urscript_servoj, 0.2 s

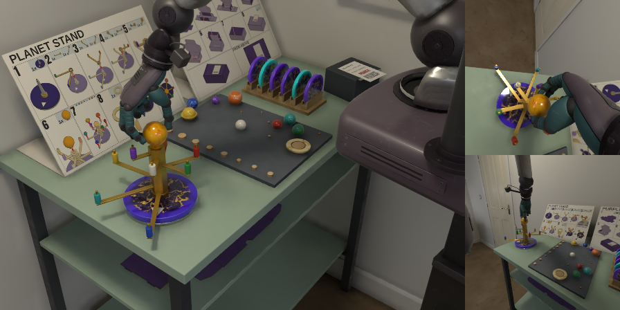R joints -12 47 25 95 -8 24 -34, 483 292 184, -10 -23 -97, 38 89 -26, 41, tips 14 19 124, 23 75 125, 6 75 125, -10 42 56, -22 42 51. Torso joints 863. Base. Camera -308 833 764, 60 -57 -56, -69 -72 0
servoj([-0.2014, 0.8232, 0.4280, 1.6531, -0.1387, 0.4147, -0.5926])
rq_move(145)
set_thumb([0.014, 0.019, 0.124])
set_index([0.023, 0.075, 0.125])
set_middle([0.006, 0.075, 0.125])
set_ring([-0.010, 0.042, 0.056])
set_little([-0.022, 0.042, 0.051])
set_torso([0.863])
set_base([0.000, 0.000, 0.0000])

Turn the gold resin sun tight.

servoj([-0.6157, 0.7372, -0.0457, 1.7399, 0.0101, 0.2699, 0.0664])
rq_move(185)
set_thumb([0.019, 0.048, 0.116])
set_index([0.022, 0.062, 0.123])
set_middle([0.006, 0.061, 0.121])
set_ring([-0.010, 0.043, 0.056])
set_little([-0.021, 0.042, 0.051])
